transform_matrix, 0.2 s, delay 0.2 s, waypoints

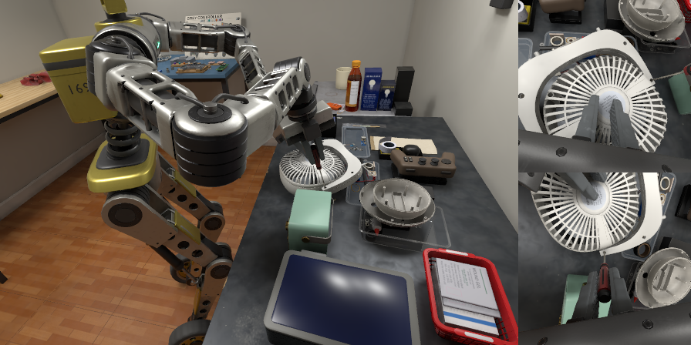R 424 -256 902, 28 0 -96, 96 -4 28, 14. L 456 -140 844, 48 -48 -73, -70 -71 0, 16. Base. Camera 184 -796 1271, 15 81 -57, 97 -24 -8
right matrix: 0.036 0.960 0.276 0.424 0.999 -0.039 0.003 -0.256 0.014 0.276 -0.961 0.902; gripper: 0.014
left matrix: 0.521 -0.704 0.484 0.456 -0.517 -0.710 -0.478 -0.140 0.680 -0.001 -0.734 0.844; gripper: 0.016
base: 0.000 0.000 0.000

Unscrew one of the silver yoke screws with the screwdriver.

right matrix: 0.819 0.503 0.277 0.425 0.523 -0.852 0.003 -0.257 0.237 0.142 -0.961 0.901; gripper: 0.001
left matrix: 0.534 -0.698 0.478 0.457 -0.516 -0.716 -0.470 -0.140 0.670 0.004 -0.742 0.836
